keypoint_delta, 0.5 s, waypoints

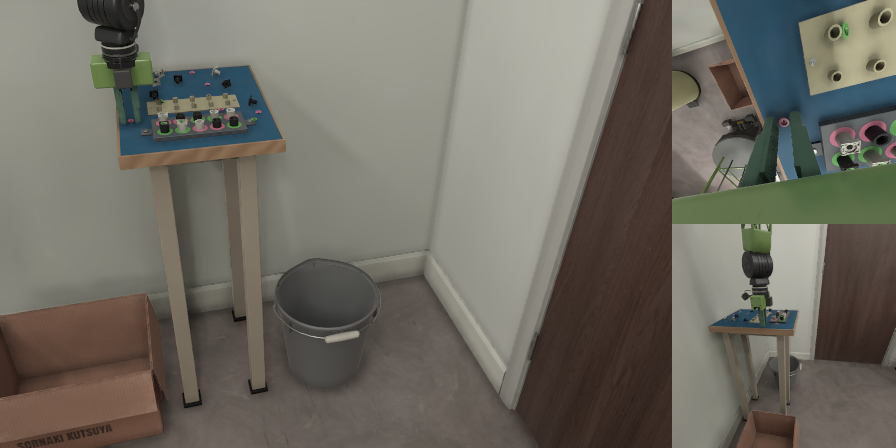R -396 601 1176, 0 100 -1, 96 0 28, 17. Camera 1401, 2 58 81, 100 -4 0

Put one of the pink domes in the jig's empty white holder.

R501489499507501504494501501
